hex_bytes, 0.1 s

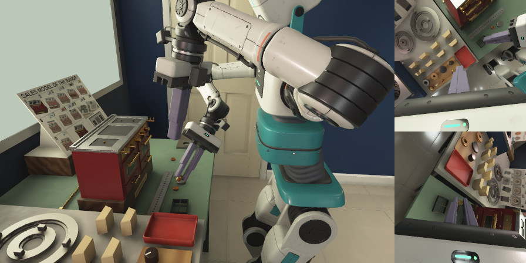R -54 448 715, -48 70 -54, -78 -62 -11, 15. L -53 228 541, -19 98 2, 59 10 80, 0. Base. Camera 592, 0 38 92, 100 1 0

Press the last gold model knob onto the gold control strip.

7D98E47F370878B6B4FFF800800800800800800FFF800800800
